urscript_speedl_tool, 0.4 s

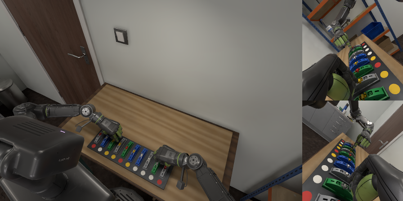R 22 801 320, -32 93 19, -82 -38 44, 0, tips 21 44 80, 17 48 125, 6 43 74, -10 40 66, -23 39 60. L -194 801 433, 32 93 -18, -83 37 43, 0, tips 21 -44 81, 17 -47 124, 6 -44 74, -10 -40 66, -22 -39 60. Base. Camera 883, -1 74 67, 100 1 0

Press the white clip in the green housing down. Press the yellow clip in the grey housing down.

speedl(in_tool([-0.001, -0.020, -0.005, 0.00, 0.00, 0.00]), a=5) # right
rq_move(255) # right
set_thumb([0.000, 0.000, 0.000]) # right
set_index([0.000, 0.000, 0.000]) # right
set_middle([0.000, 0.000, 0.000]) # right
set_ring([0.000, 0.000, 0.000]) # right
set_little([0.000, 0.000, 0.000]) # right
speedl(in_tool([-0.001, -0.015, 0.008, 0.00, 0.00, 0.00]), a=5) # left
rq_move(255) # left
set_thumb([0.000, 0.000, 0.000]) # left
set_index([0.000, 0.000, 0.000]) # left
set_middle([0.000, 0.000, 0.000]) # left
set_ring([0.000, 0.000, 0.000]) # left
set_little([0.000, 0.000, 0.000]) # left
set_base([0.000, 0.000, 0.000])
